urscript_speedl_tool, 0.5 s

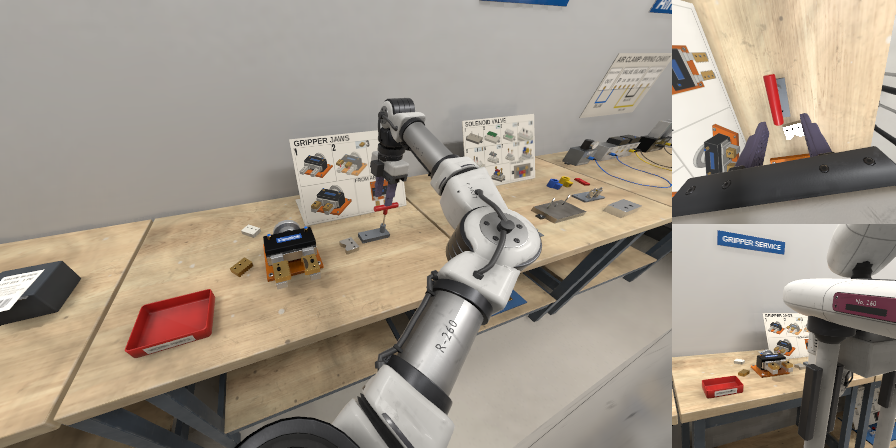R 139 342 568, -1 100 0, 38 0 -93, 45. Base. Camera 1385, 0 61 79, 100 0 0

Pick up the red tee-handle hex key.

speedl(in_tool([0.028, -0.013, 0.006, 0.00, 0.00, 0.10]), a=5)
rq_move(151)
set_base([0.000, 0.000, 0.000])
